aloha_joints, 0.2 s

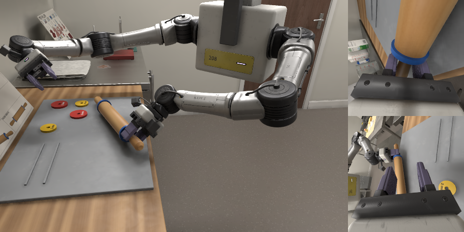R joints 70 51 -53 54 134 -86 140, 637 -396 202, 16 91 -38, 72 -38 -59, 44. L joints 78 11 -99 97 25 -62 -10, 566 -103 52, 70 -35 -62, -56 27 -78, 31. Torso joints 316. Base. Camera 1122 406 517, -75 -47 -46, -55 84 3
[1.357, 0.195, -1.724, 1.696, 0.441, -1.078, -0.179, 0.33, 1.215, 0.887, -0.932, 0.940, 2.339, -1.507, 2.447, 0.47, 0.316, 0.000, 0.000, 0.000]

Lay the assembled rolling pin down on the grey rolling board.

[1.388, 0.169, -1.702, 1.618, 0.698, -1.069, -0.292, 0.23, 1.216, 0.886, -0.932, 0.937, 2.339, -1.509, 2.446, 0.47, 0.316, 0.000, 0.000, 0.000]
